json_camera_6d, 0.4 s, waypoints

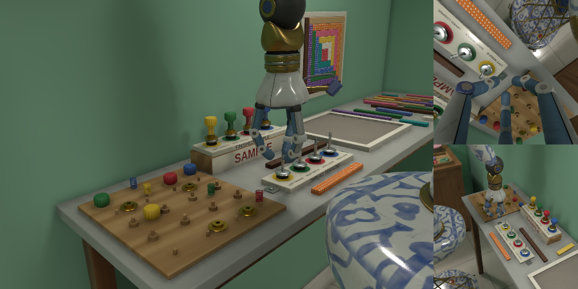R 120 13 666, 6 94 33, -55 30 -78, 26, tips 0 -21 147, 18 11 147, -18 10 147. Base. Camera 314, -4 -95 -32
{"arm": {"position": [0.120, 0.013, 0.666], "rotation": [0.835, 0.138, -0.533, -0.548, 0.305, -0.779], "gripper": 0.026, "thumb": [0.000, -0.021, 0.147], "index": [0.018, 0.011, 0.147], "middle": [-0.018, 0.010, 0.147]}, "base": [0.000, 0.000, 0.000]}

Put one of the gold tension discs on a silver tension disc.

{"arm": {"position": [0.061, 0.051, 0.600], "rotation": [0.965, 0.043, -0.260, -0.260, 0.324, -0.910], "gripper": 0.026, "thumb": [0.000, -0.021, 0.147], "index": [0.019, 0.011, 0.147], "middle": [-0.018, 0.010, 0.147]}, "base": [0.000, 0.000, 0.000]}
